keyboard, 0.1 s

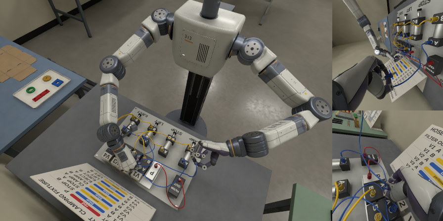R -100 818 252, 35 93 8, 34 -4 -94, 2, tips 14 33 124, 16 55 126, 7 45 63, -11 43 55, -22 42 51. L 129 641 201, -61 53 -58, 69 0 -72, 3, tips 18 -33 107, 18 -56 109, 7 -45 62, -10 -43 55, -22 -42 51. Base. Camera 897, 3 82 57, 100 -3 0

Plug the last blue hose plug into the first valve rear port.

R> d1 w2 x2 L> x3
